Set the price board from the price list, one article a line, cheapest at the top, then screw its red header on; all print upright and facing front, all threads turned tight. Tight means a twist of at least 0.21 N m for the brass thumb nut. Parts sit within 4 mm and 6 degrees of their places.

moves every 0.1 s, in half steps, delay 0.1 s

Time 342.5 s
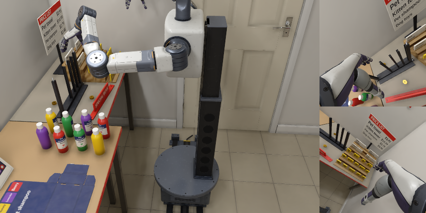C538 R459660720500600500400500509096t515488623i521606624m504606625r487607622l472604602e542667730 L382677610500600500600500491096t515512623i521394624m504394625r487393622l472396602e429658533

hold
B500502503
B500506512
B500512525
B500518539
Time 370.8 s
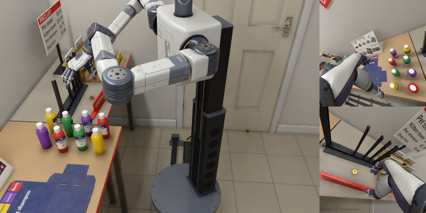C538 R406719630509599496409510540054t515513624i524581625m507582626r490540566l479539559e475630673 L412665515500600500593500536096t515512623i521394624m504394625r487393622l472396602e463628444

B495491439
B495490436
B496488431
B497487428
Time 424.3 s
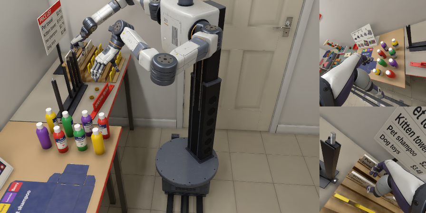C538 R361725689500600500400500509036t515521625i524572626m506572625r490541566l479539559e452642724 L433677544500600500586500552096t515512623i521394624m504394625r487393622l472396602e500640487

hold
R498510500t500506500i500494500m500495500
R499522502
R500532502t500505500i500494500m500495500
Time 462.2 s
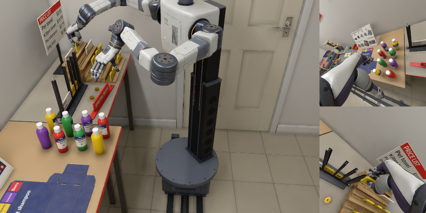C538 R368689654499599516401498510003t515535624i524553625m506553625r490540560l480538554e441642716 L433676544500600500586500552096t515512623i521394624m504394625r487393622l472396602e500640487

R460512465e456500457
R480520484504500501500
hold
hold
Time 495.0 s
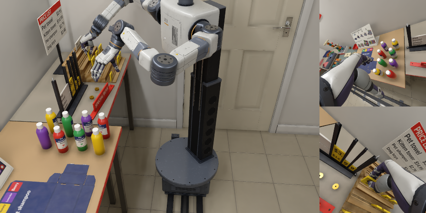C538 R383707660500599511400499509002t515537624i523555626m506554625r491540560l480538554e450640722 L433677544500600500586500552096t515512623i521394624m504394625r487393622l472396602e500640487

R436430434508500500500e422532435
R434442432509500502500
R431454429507500502500
R439480437506500500500
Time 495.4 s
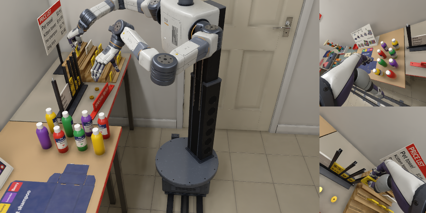C538 R370693647499599516400498509002t515537624i523555626m506554625r491540560l480538554e435647710 L433677544500600500586500552096t515512623i521394624m504394625r487393622l472396602e500640487

R450494449504500501500
R470502470
R489502488502500501500
R500500500
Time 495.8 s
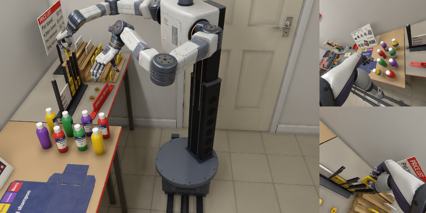C538 R360690636499598520400498509002t515537624i523555626m506554625r491540560l480538554e425651698 L433677543500600500586500552096t515512623i521394624m504394625r487393622l472396602e500640487

hold
hold
R500504502499498502500
R502508501
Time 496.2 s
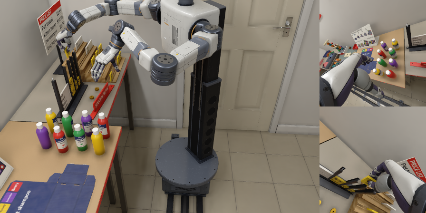C538 R360690636499598520400497509002t515537624i523555626m506554625r491540560l480538554e425651698 L433677544500600500586500552096t515512623i521394624m504394625r487393622l472396602e500640487

R502512501499498502500
R502514500
R502514500
R500514498
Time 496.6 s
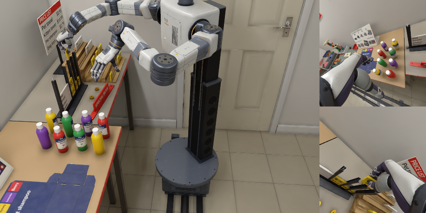C538 R361692636497598520400496508002t515537624i523555626m506554625r491540560l480538554e426651699 L433677544500600500586500552096t515512623i521394624m504394625r487393622l472396602e500640487

R499508494
R498504492498500500500
R500502500488500501500
R501504512476500502500
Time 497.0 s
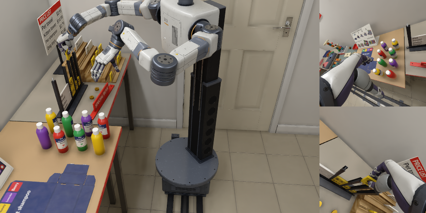C538 R360694635497598519400496508002t515537624i523555626m506554625r491540560l480538554e426652698 L433677544500600500586500552096t515512623i521394624m504394625r487393622l472396602e500640487

R502508518470500503500
R502512518472500503500
R503526512482500502500
R501542506
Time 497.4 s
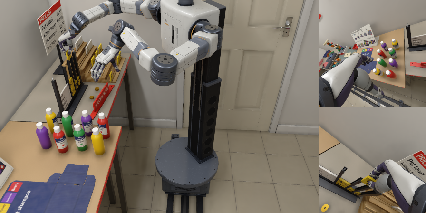C538 R361696637496600502400495509002t515537624i523555626m506554625r491540560l480538554e431650706 L433677544500600500586500552096t515512623i521394624m504394625r487393622l472396602e500640487

R500570500
R500584500
R500562500
R500526502
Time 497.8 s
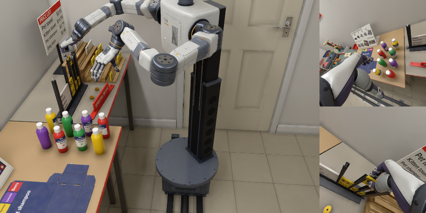C538 R361708638495600499401495509002t515537624i523555626m506555626r491540560l480538554e433653707 L433677543500600500586500552096t515512623i521394624m504394625r487393622l472396602e500640487

R500502500500500500500
hold
hold
Rt502512496i499493497m500494497l499500500
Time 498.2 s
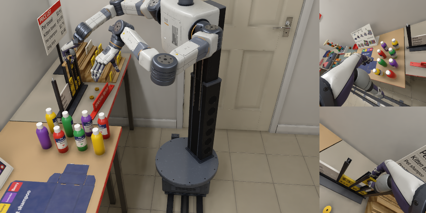C538 R361711638495600499400495509002t515537624i523555626m506555626r491540560l480538554e433654707 L433677544500600500586500552096t515512623i521394624m504394625r487393622l472396602e500640487

Rt501500500i500499500m500499500l500500501
Rt500498500i500502500m500502500l501500500
Rt500496500i500504500m500504500l501500500
Rt500491499i500511499m500511499r500500501l500500501
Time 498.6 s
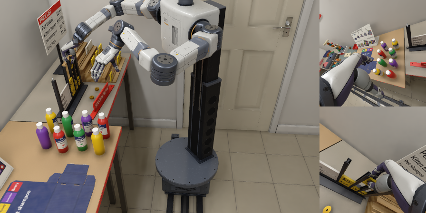C538 R361711638495600499400495509007t515535624i523556626m506556626r491540560l480538554e433654707 L433677544500600500586500552096t515512623i521394624m504394625r487393622l472396602e500640487

Rt500485499i500517499m500516499r500500502l500500502
Rt500489500i500513500m500512500
Rt500495500i501506500r500500502l500500502
Rr500500502
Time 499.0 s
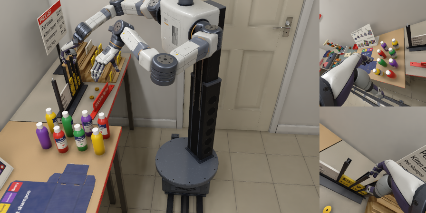C538 R361711638495600499400495509035t515522624i523572626m506571625r491540562l479538556e433654707 L433677544500600500586500552096t515512623i521394624m504394625r487393622l472396602e500640487

hold
R500482500r499500502l500500501
R500452502t500500501
R508426516r500500502l500501501
R524418546l500501501
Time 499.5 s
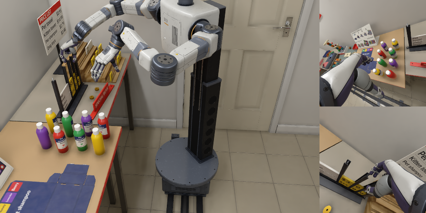C538 R361707638495600499400495509035t515522624i524572626m506572625r490540565l479538558e433653707 L433677544500600500586500552096t515512623i521394624m504394625r487393622l472396602e500640487

R542434576r500500501
R553460596500500498500l500500501
R557486605
R556504608501500498500
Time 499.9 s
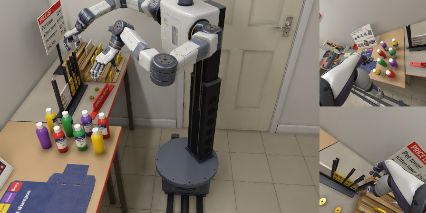C538 R368694651495600499401495509035t515522625i524572626m506572625r490540566l478539559e443644718 L433677544500600500586500552096t515512623i521394624m504394625r487393622l472396602e500640487

R555522604501500498500e595444550
R554540600
R553552598500500498500
R553556598
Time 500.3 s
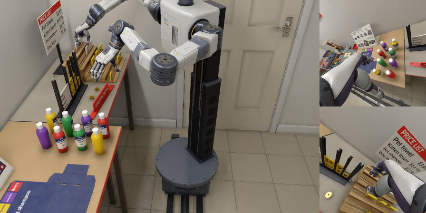C538 R379698671496600500400496509035t515522625i524572626m506572625r490540566l478539559e462632728 L433677544500600500586500552096t515512623i521394624m504394625r487393622l472396602e500640487

R551558598
R551556595500502498500
R551558596
R551558596e549484506
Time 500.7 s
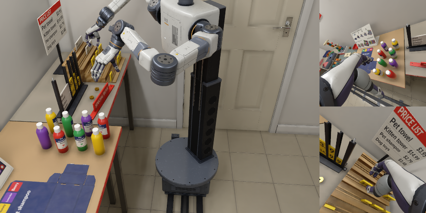C538 R389709691497600499400497509035t515522625i524572626m506572625r490540566l478539559e475623731 L433677544500600500586500552096t515512623i521394624m504394625r487393622l472396602e500640487

R551558598501500498500e543492506
R551556596
R551556598
R553556596
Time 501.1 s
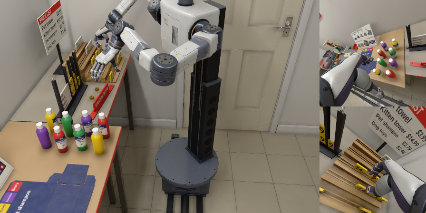C538 R399720710498600500400498510035t515522625i524572626m506572625r490540566l478539559e484621732 L433677544500600500586500552096t515512623i521394624m504394625r487393622l472396602e500640487

R552556594500500498500
R553556596
R551556595
R551558596
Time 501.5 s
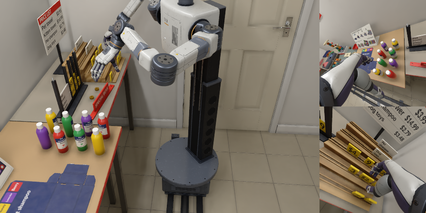C538 R410732729499600499400499509035t515522625i524572626m506572625r490540566l478539559e489623734 L433677544500600500586500552096t515512623i521394624m504394625r487393622l472396602e500640487

R543560582501500498500
R529562557
R513550528
hold
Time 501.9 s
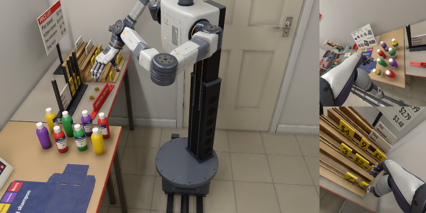C538 R418744745500600499400500509035t515522625i524572626m506572625r490540566l478539559e491631735 L433677544500600500586500552096t515512623i521394624m504394625r487393622l472396602e500640487

hold
hold
hold
R500512502t500506500i500495500m501495500
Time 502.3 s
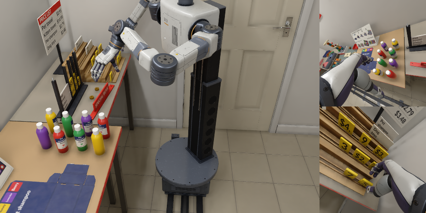C538 R419747746500600500400500509035t515522625i524572626m506572625r490540566l478539559e492634735 L433677544500600500586500552096t515512623i521394624m504394625r487393622l472396602e500640487

R500524502500502502500
R500532500t500506500i500494500m500495500
R500532502t500506500i500494500m500495500
R500528500t500505500i500494500m500495500
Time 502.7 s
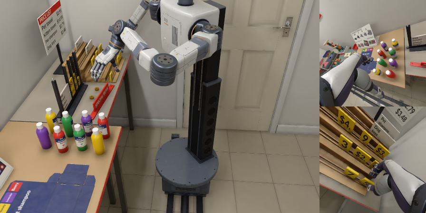C538 R419751746499600500401499510024t515527625i524567626m507567625r490540566l478539559e493638735 L433677544500600500586500552096t515512623i521394624m504394625r487393622l472396602e500640487

R500520500t500505500i500494500m500495500
R500510498t500506500i500494500m500494500
R500504500t500506500i500494500m500494500
Rt500506500i500494500m500494500
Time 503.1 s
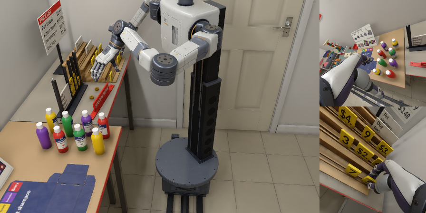C538 R419755746499600500401499510011t515534625i524559626m506560626r490540566l478539559e493643735 L433677544500600500586500552096t515512623i521394624m504394625r487393622l472396602e500640487

Ri500493500m500494500
Rt500506498i499497499m500498499
Rt501515494i498494496m499495496r500500498l501501498
Rt503524490i497491495m499492495r500500497
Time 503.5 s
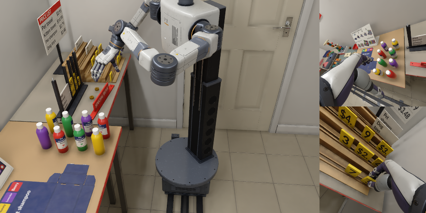C538 R419755746499600500401499510005t515536626i524555627m507556626r490540566l478539559e493643735 L433677544500600500586500552096t515512623i521394624m504394625r487393622l472396602e500640487

Rt503525490i497488495m499490495r500500497l501501497
Rt503523491m499489495r500500497
Rt503522491r500500497l500500498
Rr500500497l500500498
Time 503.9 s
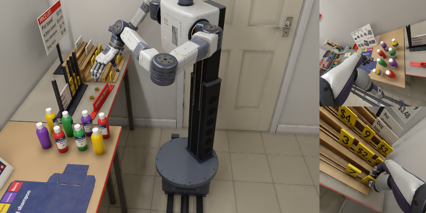C538 R419755746499600500401499510002t515539624i523556626m506556625r490540563l479540556e493643735 L433677544500600500586500552096t515512623i521394624m504394625r487393622l472396602e500640487

Rl501498499
hold
hold
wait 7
R500468500
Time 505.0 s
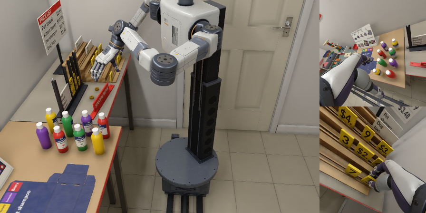C538 R419755746499600500401499510002t515539624i523556626m506556625r490540560l479538555e493643735 L433677544500600500586500552096t515512623i521394624m504394625r487393622l472396602e500640487

R500436498
R494412485
R483406467502500500500
R466416440504500499500
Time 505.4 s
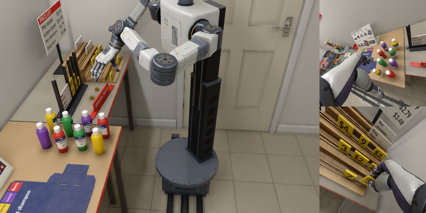C538 R418742745499600500401499510002t515539624i523556626m506556625r490540560l479538555e493633735 L433677544500600500586500552096t515512623i521394624m504394625r487393622l472396602e500640487

R453430421504500499500
R447442410504500501500
R446444408504500501500
R446444408504500501500
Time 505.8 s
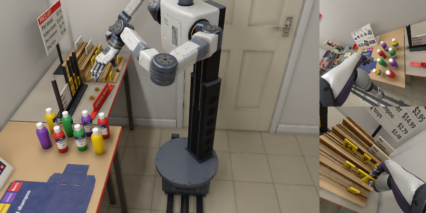C538 R409728730499600504401499511002t515539624i523556626m506556625r490540560l479538555e490621733 L433677544500600500586500552096t515512623i521394624m504394625r487393622l472396602e500640487

R446444408506500500500
R446442408
R446444408504498501500
R447444410504498499500
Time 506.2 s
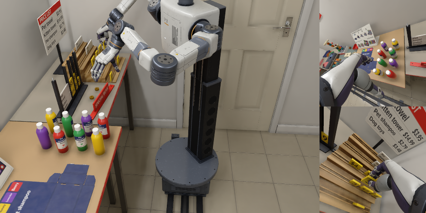C538 R399717712499600507401498511002t515539624i523556626m506556625r490540560l479538555e484618732 L433677544500600500586500552096t515512623i521394624m504394625r487393622l472396602e500640487

R446444408506500500500
R446442408506500500500
R448444408504500501500
R447444410504500501500
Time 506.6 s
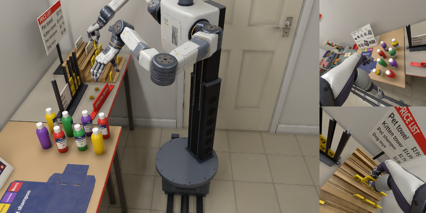C538 R388705693499599511401498510002t515539624i523556626m506556625r490540560l479538555e475621731 L433677544500600500586500552096t515512623i521394624m504394625r487393622l472396602e500640487

R447444410504500501500
R447442410506500500500
R446442408
R448444408506500499500
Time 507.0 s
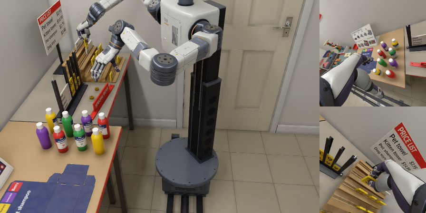C538 R378694676499599515401497510002t515539624i523556626m506556625r490540560l479538555e461630728 L433677544500600500586500552096t515512623i521394624m504394625r487393622l472396602e500640487

R447448410506500500500
R445466404506500500500
R445492404506500500500e408562422
R456516422
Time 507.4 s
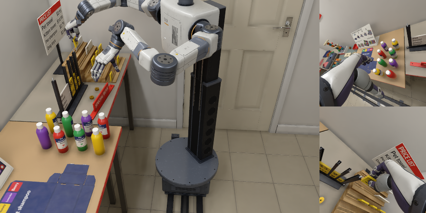C538 R367685657499598518401497510002t515539624i523556626m506556625r490540560l479538555e442644717 L433677544500600500586500552096t515512623i521394624m504394625r487393622l472396602e500640487

R468528446
R486524477502500501500
hold
R502502501
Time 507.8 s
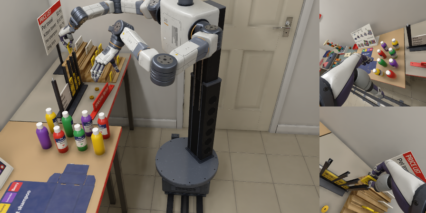C538 R361689648499598520401497510002t515539624i523556626m506556625r490540560l479538555e432651706 L433677543500600500586500552096t515512623i521394624m504394625r487393622l472396602e500640487

hold
hold
R501508498500500502500
R504516499503500503500
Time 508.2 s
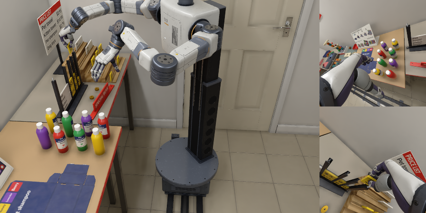C538 R362690648498598520401496510002t515539624i523556626m506556625r490540560l479538555e432651706 L433677544500600500586500552096t515512623i521394624m504394625r487393622l472396602e500640487

R504518499
R502516500
R500514500
R500514500
